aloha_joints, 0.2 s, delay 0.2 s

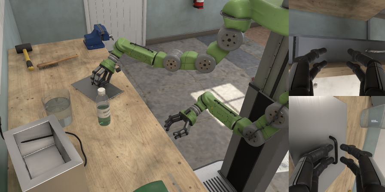R joints 47 30 35 35 76 -98 -39, 640 -533 933, 71 29 -64, 59 24 77, 15, tips 18 -16 147, 18 16 146, -18 15 147, -18 -15 146. L joints -81 9 -1 84 74 115 141, 372 -145 816, 91 19 -37, -21 98 0, 50, tips 18 33 147, 18 -33 147, -18 -33 147, -18 33 147. Torso joints 673. Camera 871 586 1683, -34 -73 -60, -91 41 2
[-1.410, 0.163, -0.015, 1.471, 1.289, 2.000, 2.456, 0.39, 0.018, 0.033, 0.147, 0.018, -0.033, 0.147, -0.018, -0.033, 0.147, -0.018, 0.033, 0.147, 0.819, 0.519, 0.619, 0.618, 1.334, -1.708, -0.676, 0.12, 0.018, -0.016, 0.147, 0.018, 0.016, 0.146, -0.018, 0.015, 0.147, -0.018, -0.015, 0.146, 0.673]

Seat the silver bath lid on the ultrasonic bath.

[-1.409, 0.164, -0.015, 1.469, 1.291, 1.999, 2.456, 0.39, 0.018, 0.033, 0.147, 0.018, -0.033, 0.146, -0.018, -0.033, 0.147, -0.018, 0.033, 0.147, 0.815, 0.523, 0.611, 0.615, 1.329, -1.698, -0.681, 0.08, 0.018, -0.012, 0.147, 0.018, 0.013, 0.146, -0.018, 0.011, 0.147, -0.018, -0.012, 0.147, 0.673]
